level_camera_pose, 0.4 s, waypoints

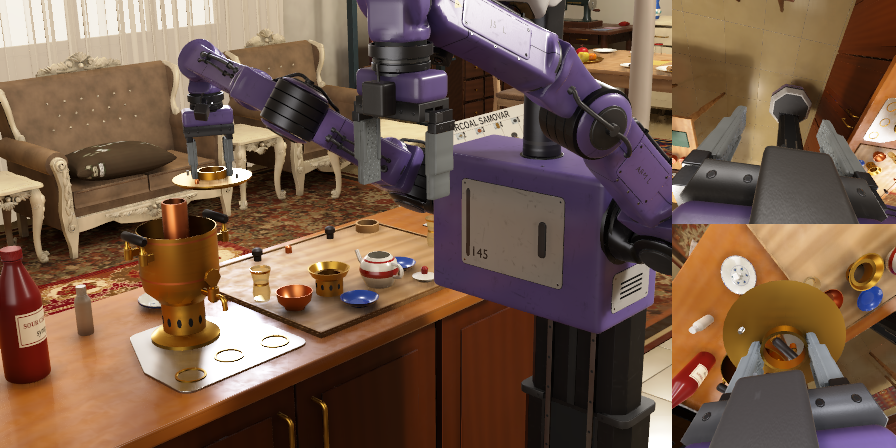R -259 451 1848, 1 100 0, 98 -1 22, 57. L 65 275 1054, 0 100 0, -69 0 73, 94. Base. Camera 1684, -1 29 96, 100 3 0
R435613712501600500598499522057 L516569513500600500431500573094 B500500500

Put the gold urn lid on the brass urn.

R428607698501600499571500570047
